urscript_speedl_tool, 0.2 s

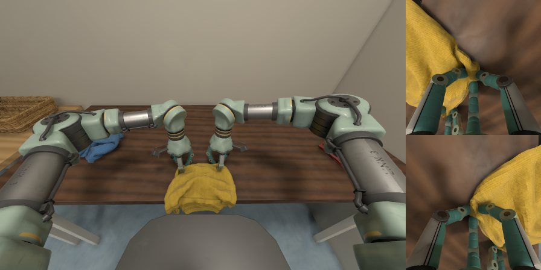R 65 474 367, -6 99 -14, -83 -13 -55, 16, tips 0 -14 147, 16 10 146, -14 8 147. L -84 472 354, 8 99 -13, -89 13 43, 16, tips 0 13 147, 17 -9 147, -15 -7 148. Base. Head 0 40. Camera 1293, 0 65 76, 100 0 0

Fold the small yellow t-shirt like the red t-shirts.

speedl(in_tool([0.008, 0.003, 0.004, 0.00, 0.00, 0.00]), a=5) # right
rq_move(255) # right
set_thumb([0.000, 0.014, 0.001]) # right
set_index([-0.007, -0.003, 0.006]) # right
set_middle([0.011, -0.008, 0.003]) # right
speedl(in_tool([0.006, -0.004, -0.001, 0.00, 0.00, 0.00]), a=5) # left
rq_move(255) # left
set_thumb([0.000, -0.020, -0.003]) # left
set_index([0.013, -0.011, 0.001]) # left
set_middle([0.012, 0.010, -0.001]) # left
set_base([0.000, 0.000, 0.00])
set_head([0.00, 0.00])
